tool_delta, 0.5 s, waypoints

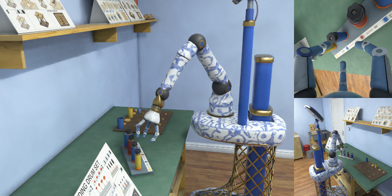R -32 634 1429, -41 88 -24, 77 47 42, 67, tips 0 -42 147, 36 21 147, -36 21 147. Base. Camera 772, -1 28 96, 100 3 0

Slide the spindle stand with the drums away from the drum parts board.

R534555533530518524501t500500500i500500500m500500500 B500500500
